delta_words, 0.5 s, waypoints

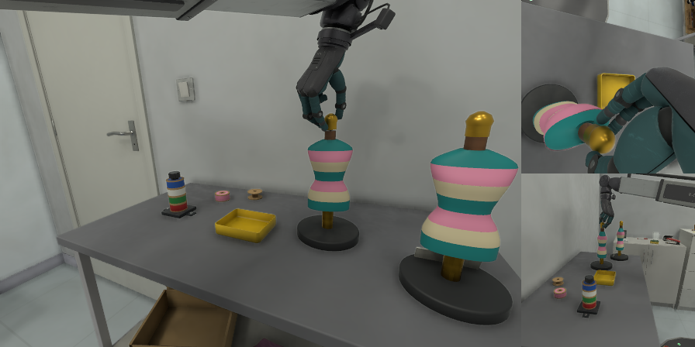R 144 21 517, 33 88 34, -85 43 -30, 28, tips 15 23 122, 24 68 123, 6 64 123, -8 31 78, -18 32 70. Base. Camera 1094, -1 25 97, 100 4 0

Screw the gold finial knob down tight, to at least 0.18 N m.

R away 5 cw 53 close 3t500500500i500495500m500499499r500500500l500500500 B500500500
